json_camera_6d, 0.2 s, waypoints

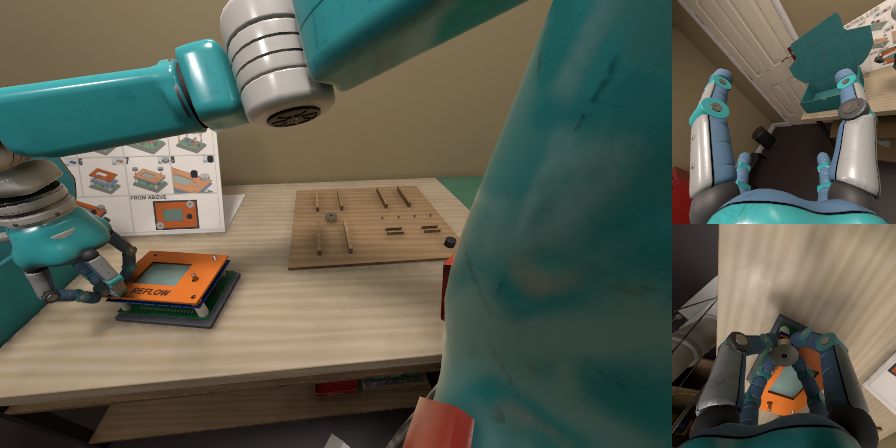R -335 91 330, -1 81 59, 38 -54 75, 23, tips 0 -18 122, 18 0 122, 0 19 122, -18 0 122. L -453 136 -230, -60 -41 68, 78 -50 39, 126, tips 0 73 123, 73 0 123, 0 -73 123, -73 0 123. Base. Head -55 36. Camera 342, 0 -81 -59
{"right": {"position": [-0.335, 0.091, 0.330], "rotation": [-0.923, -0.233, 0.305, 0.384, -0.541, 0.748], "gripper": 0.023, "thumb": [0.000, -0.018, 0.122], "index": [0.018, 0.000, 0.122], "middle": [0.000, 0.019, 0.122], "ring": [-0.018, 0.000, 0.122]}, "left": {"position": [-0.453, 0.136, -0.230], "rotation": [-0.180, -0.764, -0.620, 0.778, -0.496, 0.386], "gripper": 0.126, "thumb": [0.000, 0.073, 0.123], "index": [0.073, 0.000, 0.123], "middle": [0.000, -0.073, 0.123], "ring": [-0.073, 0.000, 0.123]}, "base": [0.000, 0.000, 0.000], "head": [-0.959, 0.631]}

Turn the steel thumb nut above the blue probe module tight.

{"right": {"position": [-0.335, 0.090, 0.329], "rotation": [-0.659, -0.448, 0.604, 0.752, -0.384, 0.535], "gripper": 0.009, "thumb": [0.000, -0.008, 0.117], "index": [0.005, 0.000, 0.116], "middle": [0.000, 0.006, 0.117], "ring": [-0.005, 0.000, 0.115]}, "left": {"position": [-0.452, 0.136, -0.230], "rotation": [-0.179, -0.764, -0.620, 0.778, -0.495, 0.386], "gripper": 0.126, "thumb": [0.000, 0.073, 0.123], "index": [0.073, 0.000, 0.123], "middle": [0.000, -0.073, 0.123], "ring": [-0.073, 0.000, 0.123]}, "base": [0.000, 0.000, 0.000], "head": [-0.958, 0.631]}
